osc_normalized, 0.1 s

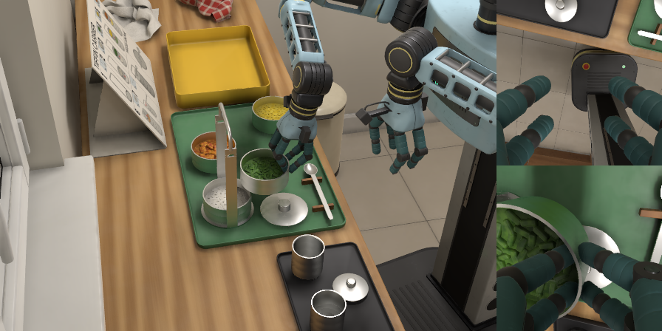R 461 -97 111, 22 -2 -97, -96 14 -23, 0, tips 18 -6 131, 19 6 130, -19 6 130, -19 -7 130. L 376 167 304, 0 0 -100, 0 -100 0, 43, tips 19 30 131, 19 -30 131, -19 -30 131, -19 30 131. Base. Camera 1036 994 1151, -31 -70 -65, -91 40 0

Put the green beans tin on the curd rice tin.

[0.094, -0.021, -0.009, -0.006, -0.015, 0.013, 1.00, 0.000, 0.000, 0.000, 0.000, 0.000, 0.000, 0.000, 0.000, 0.000, 0.000, 0.000, 0.000, 0.000, 0.000, 0.000, 0.000, 0.000, 0.000, 0.22, 0.000, 0.000, 0.000, 0.000, 0.000, 0.000, 0.000, 0.000, 0.000, 0.000, 0.000, 0.000, 0.000, 0.000, 0.000]
